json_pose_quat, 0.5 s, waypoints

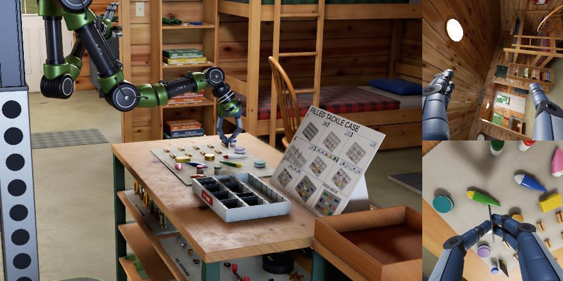R 633 -205 102, -4 3 -100, -90 43 5, 0, tips 0 -9 144, 12 5 146, -12 6 146. L 410 587 478, 64 71 29, 19 22 -96, 126, tips 0 75 145, 12 -74 147, -12 -74 147. Base. Camera -250 -2331 718, 35 90 -26, 93 -36 1
{"right": {"position": [0.633, -0.205, 0.102], "rotation": [0.010, 0.533, -0.846, -0.023], "gripper": 0.000, "thumb": [0.000, -0.009, 0.144], "index": [0.012, 0.005, 0.146], "middle": [-0.012, 0.006, 0.146]}, "left": {"position": [0.410, 0.587, 0.478], "rotation": [0.751, -0.555, 0.214, -0.288], "gripper": 0.126, "thumb": [0.000, 0.075, 0.145], "index": [0.012, -0.074, 0.147], "middle": [-0.012, -0.074, 0.147]}, "base": [0.000, 0.000, 0.000]}

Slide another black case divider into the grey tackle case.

{"right": {"position": [0.608, -0.395, 0.104], "rotation": [0.006, 0.240, -0.971, -0.024], "gripper": 0.001, "thumb": [0.000, 0.008, 0.136], "index": [0.012, -0.011, 0.138], "middle": [-0.012, -0.009, 0.139]}, "left": {"position": [0.411, 0.587, 0.478], "rotation": [0.750, -0.555, 0.214, -0.288]}}
